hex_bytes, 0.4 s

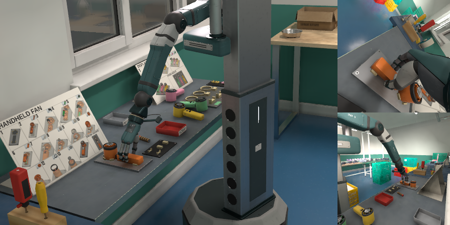R -220 903 1812, -13 99 8, -49 0 -87, 44, tips 15 17 124, 21 76 125, 4 76 125. Base. Camera 939, -2 37 93, 100 6 0

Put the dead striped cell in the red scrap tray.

7406A35EE8037FE8398BC800800800800800800800800800800800800
